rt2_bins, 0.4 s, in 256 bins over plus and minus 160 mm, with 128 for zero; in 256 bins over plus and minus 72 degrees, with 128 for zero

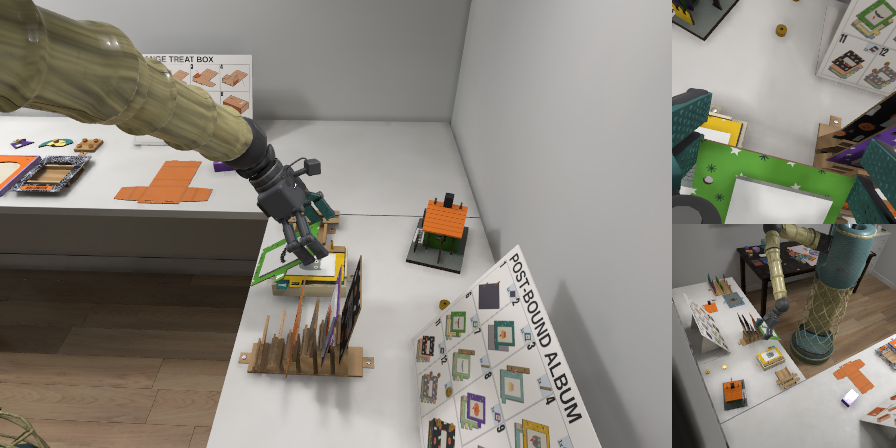R 898 -383 1055, 38 -41 -83, -69 -72 4, 109. Base. Camera 526 -903 1603, 48 61 -63, 78 -62 -1

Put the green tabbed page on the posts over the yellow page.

0 178 146 90 157 155 133 29 128 128 128
